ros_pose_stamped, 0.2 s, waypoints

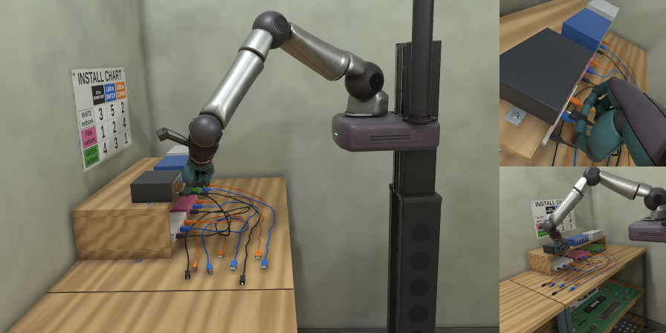R 580 245 150, 29 -1 -96, 5 -100 2, 2, tips 19 34 106, 19 57 108, 6 45 62, -10 43 56, -22 42 51. Base. Camera 341 1432 496, 5 -97 -22, -100 -4 -5
pose: {position: {x: 0.5805, y: 0.2453, z: 0.1496}, orientation: {x: 0.989, y: 0.028, z: 0.146, w: 0.008}}
gripper: {position: 0.0019}
thumb: {thumb_x: 0.0188, thumb_y: 0.0341, thumb_z: 0.1061}
index: {index_x: 0.0193, index_y: 0.0568, index_z: 0.1079}
middle: {middle_x: 0.0060, middle_y: 0.0452, middle_z: 0.0624}
ring: {ring_x: -0.0105, ring_y: 0.0430, ring_z: 0.0557}
little: {little_x: -0.0221, little_y: 0.0418, little_z: 0.0507}
base: {forward: 0.0000, left: 0.0000, turn_left: 0.000}

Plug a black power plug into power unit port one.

pose: {position: {x: 0.5856, y: 0.2460, z: 0.1497}, orientation: {x: 0.989, y: 0.032, z: 0.147, w: 0.009}}
gripper: {position: 0.0000}
thumb: {thumb_x: 0.0195, thumb_y: 0.0415, thumb_z: 0.1022}
index: {index_x: 0.0203, index_y: 0.0498, index_z: 0.1035}
middle: {middle_x: 0.0061, middle_y: 0.0444, middle_z: 0.0631}
ring: {ring_x: -0.0107, ring_y: 0.0432, ring_z: 0.0556}
little: {little_x: -0.0217, little_y: 0.0418, little_z: 0.0507}
base: {forward: 0.0002, left: 0.0000, turn_left: 0.000}
